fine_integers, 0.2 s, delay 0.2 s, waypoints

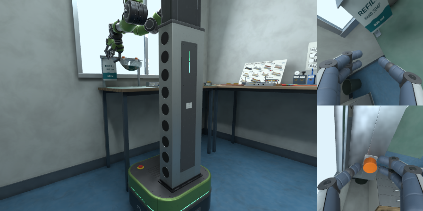R 660 132 1108, -6 16 -98, -94 -34 0, 34, tips 0 -26 146, 12 25 147, -12 25 147. L 465 183 1046, 73 15 -66, -39 -70 -59, 32, tips 0 25 146, 12 -24 147, -12 -24 147. Base. Camera -779 665 864, 79 -59 -15, -60 -80 -1
65957,13177,110772,-24861,17354,2140,3398,0,-2626,14561,1151,2499,14667,-1152,2466,14657,46453,18304,104627,-23666,8841,-9618,3160,0,2514,14570,1151,-2354,14676,-1152,-2358,14679,0,0,0

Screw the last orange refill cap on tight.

66034,13177,110772,-24502,17842,2121,2377,0,-2126,14561,1151,1999,14666,-1152,1966,14657,46487,18333,104613,-23677,8868,-9742,3127,0,2515,14575,1151,-2306,14602,-1151,-2408,14705,52,-44,-2
